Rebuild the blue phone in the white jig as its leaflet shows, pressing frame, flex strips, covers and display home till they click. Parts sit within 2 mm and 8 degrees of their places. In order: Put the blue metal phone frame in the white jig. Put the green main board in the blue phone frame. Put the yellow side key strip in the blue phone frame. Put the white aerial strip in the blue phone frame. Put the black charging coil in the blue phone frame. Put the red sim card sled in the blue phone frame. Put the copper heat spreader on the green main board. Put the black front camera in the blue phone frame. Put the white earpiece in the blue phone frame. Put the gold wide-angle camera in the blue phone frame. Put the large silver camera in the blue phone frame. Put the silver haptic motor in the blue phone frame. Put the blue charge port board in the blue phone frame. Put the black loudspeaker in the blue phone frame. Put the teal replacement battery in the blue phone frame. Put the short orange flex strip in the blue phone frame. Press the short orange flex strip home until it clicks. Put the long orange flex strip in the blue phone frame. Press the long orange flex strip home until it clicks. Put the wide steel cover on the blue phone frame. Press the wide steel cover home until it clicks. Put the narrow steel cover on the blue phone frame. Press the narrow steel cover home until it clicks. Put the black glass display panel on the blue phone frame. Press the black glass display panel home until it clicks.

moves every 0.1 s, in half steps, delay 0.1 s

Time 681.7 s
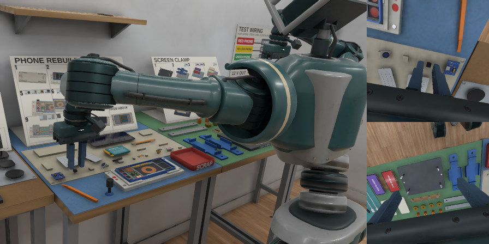C518 R587553550500600500425500433110e657523561 L437611460500600499425499434018e464536393

hold
hold
L502508500
L502514498
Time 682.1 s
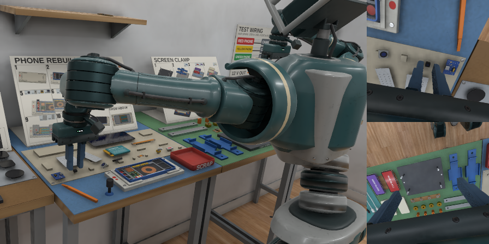C518 R587553549500600500425500433110e657523561 L437612460499600499425499434018e464536394

L502512498
L500504500
hold
hold
L500500500500502500490
